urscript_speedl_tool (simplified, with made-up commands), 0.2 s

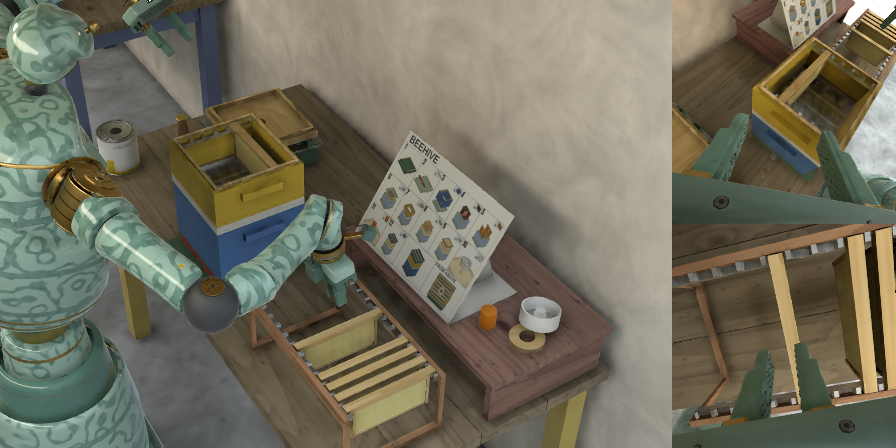R 1 1425 1511, 13 99 9, 54 0 -84, 20. L -350 1205 2091, 67 64 -38, -49 0 -87, 62. Base. Camera 1664, 0 64 77, 100 0 0

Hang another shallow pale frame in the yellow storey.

right: speedl(in_tool([-0.003, 0.023, 0.008, -0.01, 0.01, 0.05]), a=5)
right: rq_move(208)
left: speedl(in_tool([0.000, 0.000, 0.000, 0.00, 0.00, 0.00]), a=5)
left: rq_move(111)
set_base([0.000, 0.000, 0.00])
